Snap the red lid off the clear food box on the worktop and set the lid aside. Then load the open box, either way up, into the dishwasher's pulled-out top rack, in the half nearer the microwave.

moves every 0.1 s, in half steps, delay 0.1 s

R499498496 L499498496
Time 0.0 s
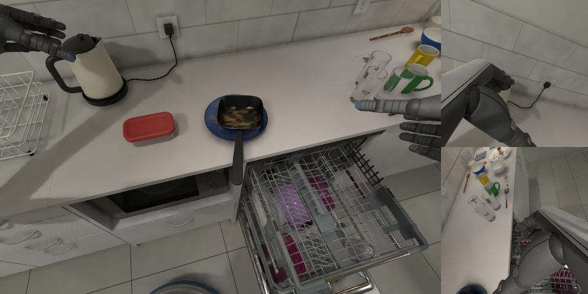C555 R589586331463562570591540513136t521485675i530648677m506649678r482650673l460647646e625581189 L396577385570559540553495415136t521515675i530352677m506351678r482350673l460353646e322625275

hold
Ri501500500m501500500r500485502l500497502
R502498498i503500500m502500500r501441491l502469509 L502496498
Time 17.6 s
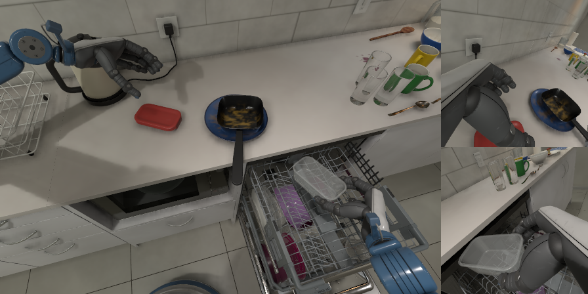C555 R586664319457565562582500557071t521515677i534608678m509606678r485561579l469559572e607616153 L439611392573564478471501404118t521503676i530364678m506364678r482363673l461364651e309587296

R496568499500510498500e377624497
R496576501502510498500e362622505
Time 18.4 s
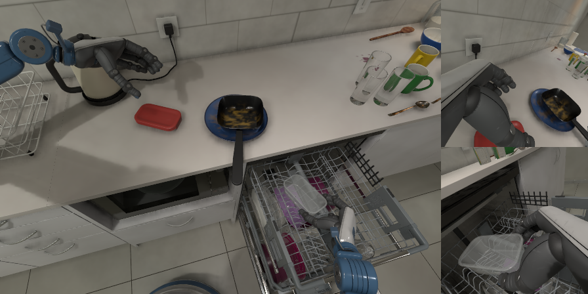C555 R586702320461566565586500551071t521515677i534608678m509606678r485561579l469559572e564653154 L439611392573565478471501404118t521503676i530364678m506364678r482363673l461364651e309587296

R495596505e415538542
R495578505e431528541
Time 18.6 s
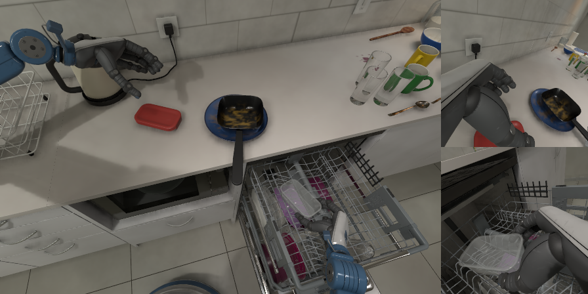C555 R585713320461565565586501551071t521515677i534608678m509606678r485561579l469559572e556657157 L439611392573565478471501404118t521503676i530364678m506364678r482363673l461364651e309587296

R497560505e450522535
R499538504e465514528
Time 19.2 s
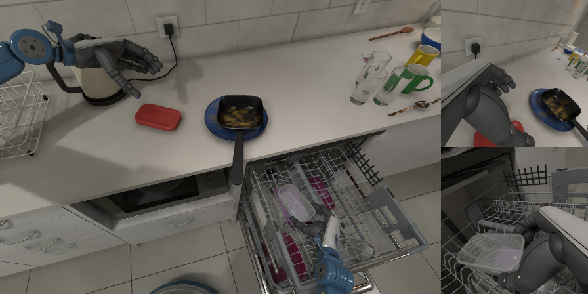C555 R585727321462565566587500550071t522515677i534608678m509607678r485561579l469559572e546661164 L439611392573565478471501404118t521503676i530364678m506364678r482363673l461364651e309587296

hold
R500498498
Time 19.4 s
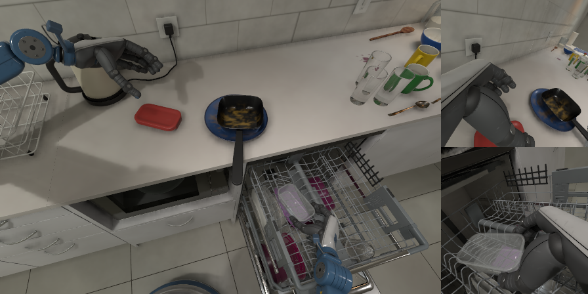C555 R585727322462565566587500550071t522515677i534608678m509607678r485561579l469559572e545661165 L439611392573565478471501404118t521503676i530364678m506364678r482363673l461364651e309587296

R500498498500500500500
L501496496
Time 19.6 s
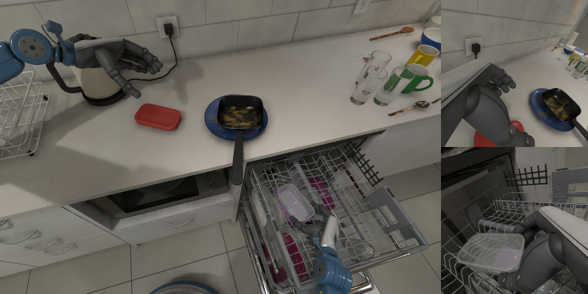C555 R585727322462565566587500550071t522515677i534608678m509607678r485561579l469559572e545661165 L439611392573565478471501404118t521503676i530364678m506364678r482363673l461364651e309587296

L501496494
hold
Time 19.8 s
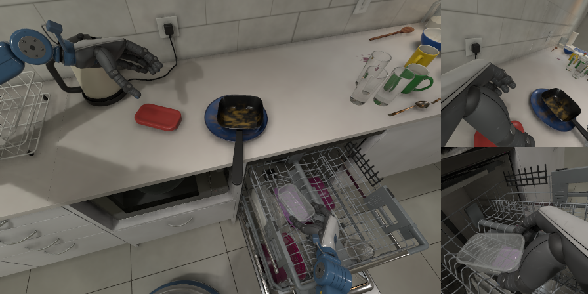C555 R585727322462565566587500550071t522515677i534608678m509607678r485561579l469559572e545661164 L439611392573565478471501404118t521503676i530364678m506364678r482363673l461364651e309587296

L501496496
Rt499522498i499490498
hold
Rt499514499i499493499m500493498
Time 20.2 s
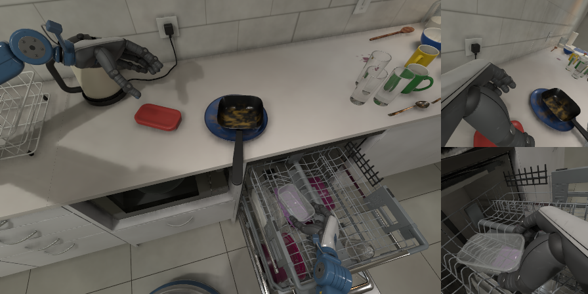C555 R585727322462565566587500550071t522515677i534608678m509607678r485561579l469559572e545661165 L439611392573565478471501404118t521503676i530364678m506364678r482363673l461364651e309587296

Rt500503500i500498500m500498500
Rt501500500i500500501m500501500
Rt500499500i500501500
Ri500501500m500501500
Rt500499500i500501500m500501500
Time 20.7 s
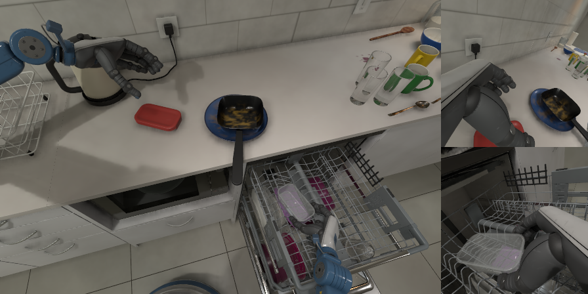C555 R585727322462565566587500550074t522513677i534610678m509608678r485561579l469559572e545661165 L439611392573565478471501404118t521503676i530364678m506364678r482363673l461364651e309587296

Rt500497500i500504500m500504500
Rt500494500i500510500m500511500r500498505l501498505
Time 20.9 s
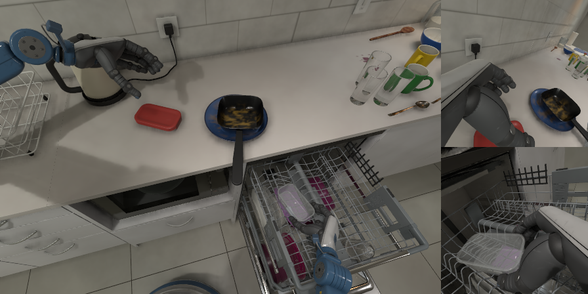C555 R585727322462565566587500550076t522512677i534610678m509609678r485561579l469559572e545661165 L439611392573565478471501404118t521503676i530364678m506364678r482363673l461364651e309587296

Rt499493500i500512500m500514500l500498504
Rt499493500i500511500m500518499r501498510l500497508
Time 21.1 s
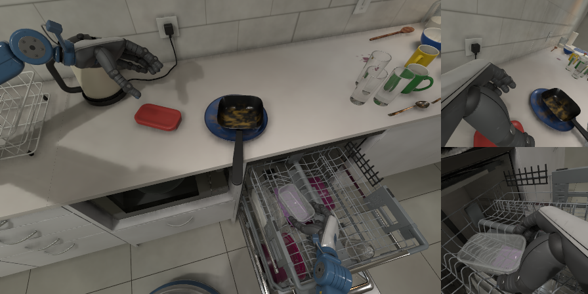C555 R585727322462565566587500550081t522510677i534614678m509611678r485560580l469559573e545661165 L439611392573565478471501404118t521503676i530364678m506364678r482363673l461364651e309587296

Rt499497500m500517499r501499507l500499504
R502500502t500501500m500515499r500500505
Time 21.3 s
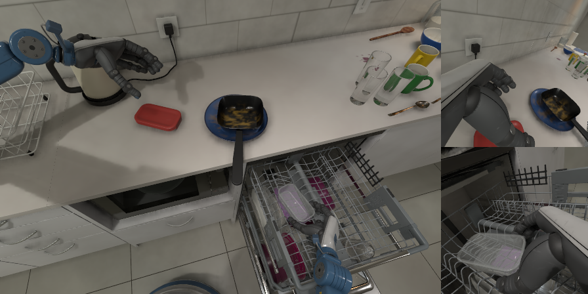C555 R585727321463565566587500550093t522505677i534622678m509618678r486559585l469557577e544661164 L439611392573565478471501404118t521503676i530364678m506364678r482363673l461364651e309587296

R506490499m500515500r500500503l501500502
R515462485t500503500m499516500r499500503l501500502
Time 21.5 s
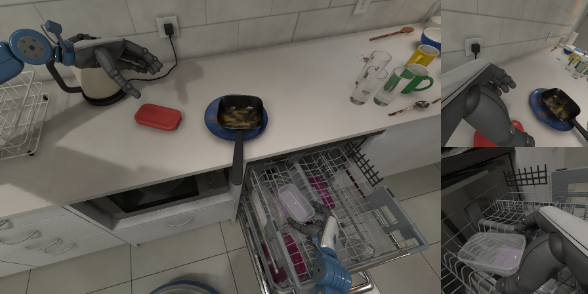C555 R584727321463565566587500549096t521504677i534625678m509620677r486558590l469556579e544662164 L439611392573565478471501404118t521503676i530364678m506364678r482363673l461364651e309587296

R522430471l501500502
R526408460502498502500m500504500r500499502l500500502
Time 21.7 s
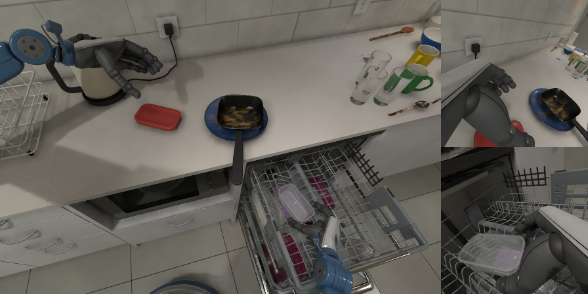C555 R585724320463565566587500549100t521506677i534625678m509630677r486558591l469556581e544661162 L439611392573565478471501404118t521503676i530364678m506364678r482363673l461364651e309587296

R525398454505498503500m500493501l500500502
R527392453507498505500m501491501e535478444
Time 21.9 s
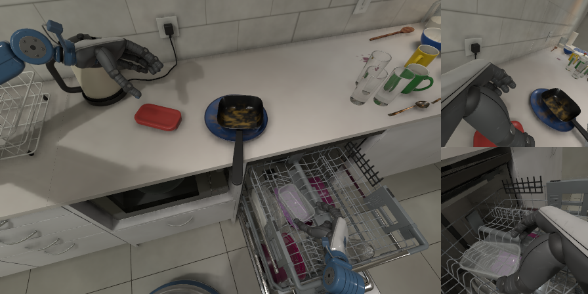C555 R588715316463565566587500549102t521507677i534625678m508635677r486558593l469556582e546660157 L440611392573565478471501404118t521503676i530364678m506364678r482363673l461364651e309587296

R525394456509498504500m500492501l501500502e537476445
R524396458509498506500l501499501e540474449
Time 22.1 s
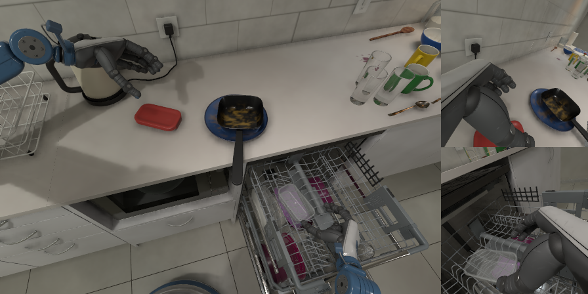C555 R591704311462564567587500549098t521507677i534625678m509629678r486557593l469556583e548658151 L439611392573564478471501404118t521503676i530364678m506364678r482363673l461364651e309587296

R522402461509498506500l501499501
R519416465507498505500
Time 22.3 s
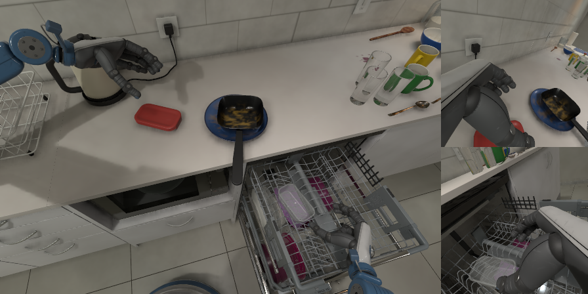C555 R593693307461561569587499549097t521507677i534625678m509626678r486557594l470556584e551656145 L439611392573564478471501404118t521503676i530364678m506364678r482363673l461364651e309587296

R515436474505498505500
R507464486
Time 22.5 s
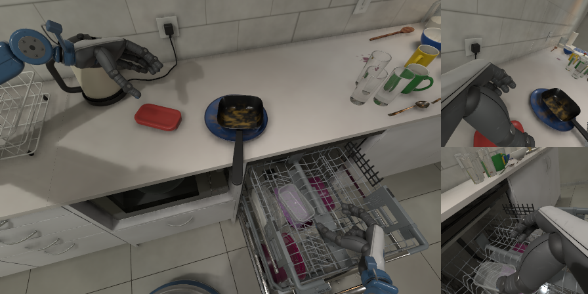C555 R595684304460559570587499549096t521507677i534625678m509625678r486557594l470555584e554653140 L439611392573565478471501404118t521503676i530364678m506364678r482363673l461364651e309587296

hold
hold
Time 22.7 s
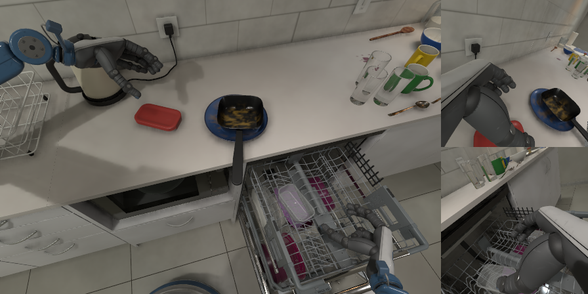C555 R596679302459558571587500550096t521507677i534625678m509625678r486557594l470555584e557652138 L439611392573565478471501404118t521503676i530364678m506364678r482363673l461364651e309587296

R502500498502500500500
R502498498
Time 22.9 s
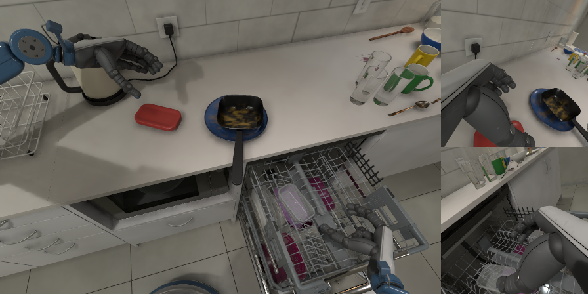C555 R596679302459558571587500550096t521507677i534625678m509625678r486557594l470555584e557652138 L439611392573565478471501404118t521503676i530364678m506364678r482363673l461364651e309587296

hold
hold
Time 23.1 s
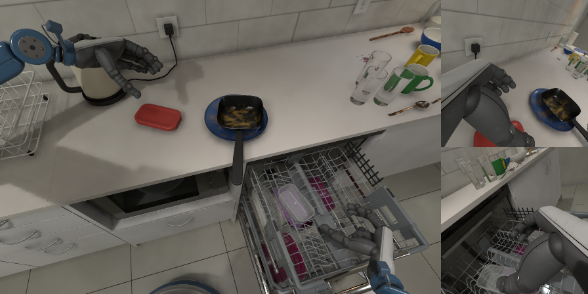C555 R596680302459557571587500550096t521507677i534625678m509625678r486557594l470555584e557652138 L439611392573565478471501404118t521503676i530364678m506364678r482363673l461364651e309587296

hold
hold
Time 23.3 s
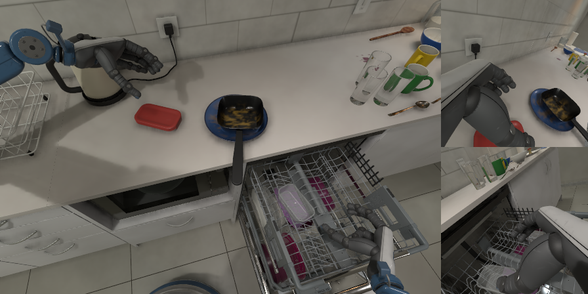C555 R596679302459557571587500550096t521507677i534625678m509625678r486557594l470555584e557652138 L439611392573565478471501404118t521503676i530364678m506364678r482363673l461364651e309587296

hold
hold
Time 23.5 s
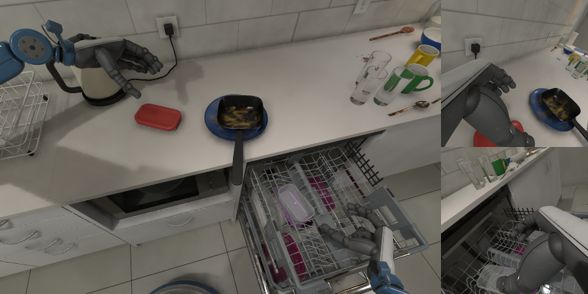C555 R596679302459557571587500550096t521507677i534625678m509625678r486557594l470555584e557652138 L439611392573565478471501404118t521503676i530364678m506364678r482363673l461364651e309587296

hold
hold
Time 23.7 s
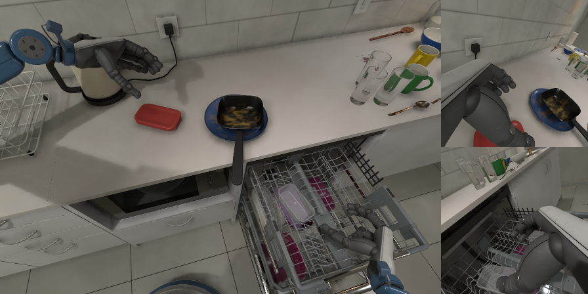C555 R596679302459557571587500550096t521507677i534625678m509625678r486557594l470555584e557652138 L439611392573565478471501404118t521503676i530364678m506364678r482363673l461364651e309587296

done
